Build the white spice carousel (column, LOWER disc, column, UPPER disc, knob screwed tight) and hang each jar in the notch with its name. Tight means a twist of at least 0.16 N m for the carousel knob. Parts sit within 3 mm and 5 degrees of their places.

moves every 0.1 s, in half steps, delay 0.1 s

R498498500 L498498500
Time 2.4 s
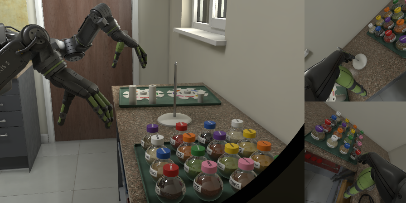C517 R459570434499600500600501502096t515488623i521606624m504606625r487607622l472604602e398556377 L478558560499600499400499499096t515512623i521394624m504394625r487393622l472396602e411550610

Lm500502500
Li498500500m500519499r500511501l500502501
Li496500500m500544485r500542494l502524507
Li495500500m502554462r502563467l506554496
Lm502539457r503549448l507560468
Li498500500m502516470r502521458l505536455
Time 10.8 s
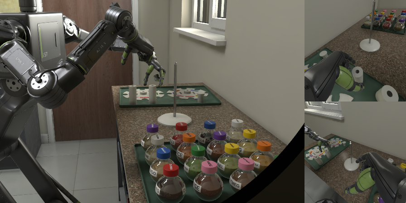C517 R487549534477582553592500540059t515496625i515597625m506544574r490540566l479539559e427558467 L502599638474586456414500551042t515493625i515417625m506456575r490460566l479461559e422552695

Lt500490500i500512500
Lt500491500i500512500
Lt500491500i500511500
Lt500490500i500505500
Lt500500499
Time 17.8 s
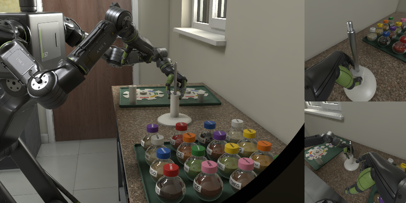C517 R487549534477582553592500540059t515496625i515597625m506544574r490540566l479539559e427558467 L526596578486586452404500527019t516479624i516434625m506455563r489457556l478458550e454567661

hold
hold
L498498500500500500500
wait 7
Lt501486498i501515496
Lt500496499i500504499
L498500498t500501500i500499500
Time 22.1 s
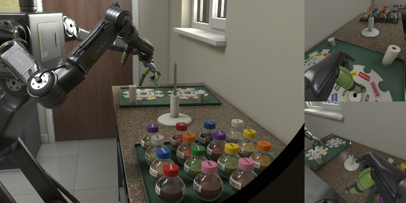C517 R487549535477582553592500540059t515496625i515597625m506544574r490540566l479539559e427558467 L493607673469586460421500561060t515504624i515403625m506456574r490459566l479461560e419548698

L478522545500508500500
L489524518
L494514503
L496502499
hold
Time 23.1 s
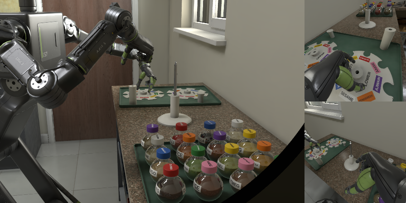C517 R487549534477582553592500540059t515496625i515597625m506544574r490540566l479539559e427558467 L489616682467586461424500565044t515494625i515415625m506456574r490459566l479461560e421554695

L499512496t500489500i500512500
L498502498t500490500i500512500
Lt500491500i500512500
Lt500491500i500511500
Lt500494500i500499500
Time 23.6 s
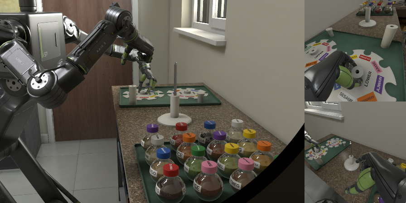C517 R487549534477582553592500540059t515496625i515597625m506544574r490540566l479539559e427558467 L489618682467586461424500565023t515481625i515430626m506456574r490459566l479461560e421555694

Lt501489498i502512497m500500499r500500499l500500499
Lt502476493i504526491m500500497r500500497l500500497
Lt503467489i505536485
L498494498t503467489m500500497r500500497l501500497
L498478498t504465488i505536485m500500497r500500497
L499456496500498500500m500500497l501499498
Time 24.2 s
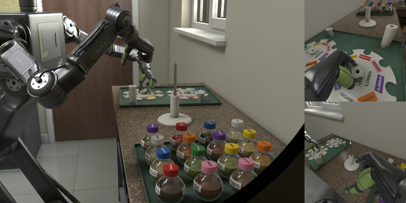C517 R487549535477582553592500540059t515496625i515597625m506544574r490540566l479539559e427558467 L489616682467586462424500565020t515479624i516432625m506456569r490460562l479461556e421554695

L501430486500494500500m500500497r500500497l500500498
L507412470500490498500
L513412451500490498500m500500497r500499497l500500498
L518418434500490500500
L521424427500490500500t502464487m500500497r500499498l500499498
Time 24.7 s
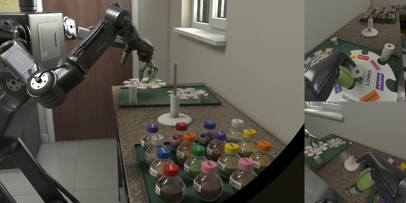C517 R487549534477582553592500540059t515496625i515597625m506544574r490540566l479539559e427558467 L493596672470586460419499559020t516480625i515432625m506456565r490459558l479460553e416540700

L523426427500490498500
L523426427498492498500m500499498r500499498l500499499e508492499
L523426425498492500500e517502495
L523428425500490500500e523518490
L523428425500490500500e526524487
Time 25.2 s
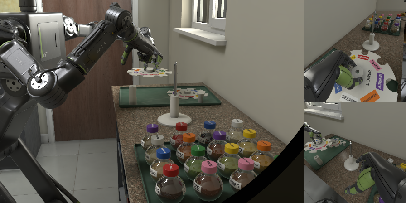C517 R487549535477582553592500540059t515496625i515597625m506544574r490540566l479539559e427558467 L500577651474587458415499552021t516479625i515432625m506455563r490458556l478459551e419538700

L523428425498490500500t501465488r499499500l500499500
L523426425498490498500
L523426425498490498500
L523428425498490500500
L524434420500490500500
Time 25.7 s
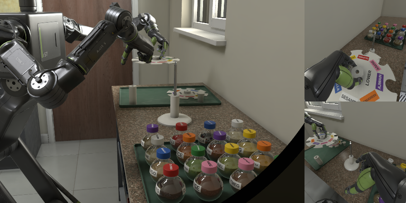C517 R487549534477582553592500540059t515496625i515597625m506544574r490540566l479539559e427558467 L507558631478586455410500544021t516479625i515432625m506455563r490457556l478458551e432544693

L525440416500490500500
L526452410500490500500
L527464406500490500500
L529476403498490498500
L529486403498490498500
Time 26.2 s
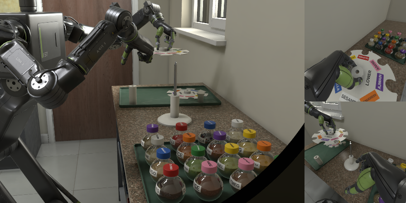C517 R487549534477582553592500540059t515496625i515597625m506544574r490540566l479539559e427558467 L517547604482586453406500535021t516479625i515432625m506455563r490457556l478458551e451546678

L529494401500492500500
L529498401500492500500
L529498405500490498500
L525500416500492498500
L515512446t501465487
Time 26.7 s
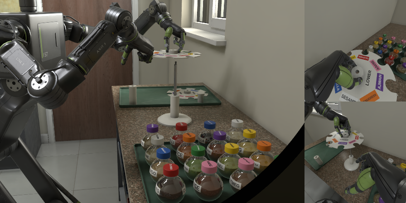C517 R487549534477582553592500540059t515496625i515597625m506544574r490540566l479539559e427558467 L525547579485586452404500528021t516479625i515432625m506455563r490457556l478458551e464546659

L504522477500496500500
L499516496
L496502503500500498500
L496498503
hold
